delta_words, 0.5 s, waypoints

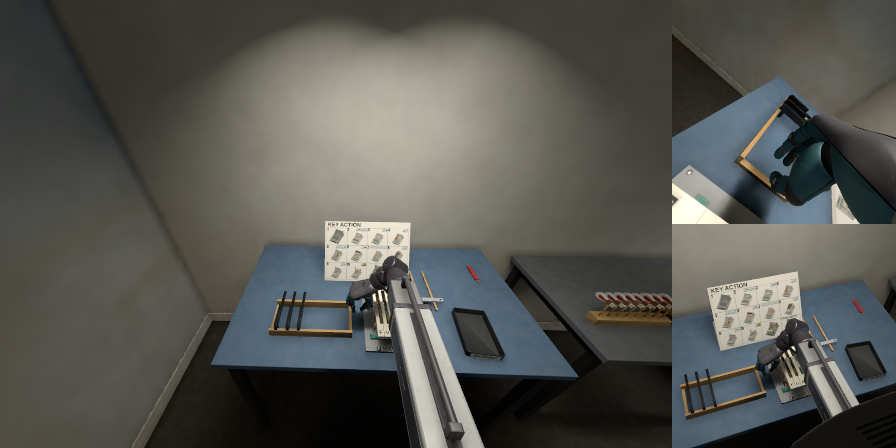R 85 749 538, -4 100 0, -100 -4 -1, 16, tips 15 32 122, 24 64 123, 6 63 123, -8 31 78, -18 32 70. Base. Camera 872, 0 56 83, 100 0 0

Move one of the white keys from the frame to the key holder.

R right 160 down 5 near 14 cw 1 tipright 2 open 1t500500500i500500500r500500500l501500500 B500500500
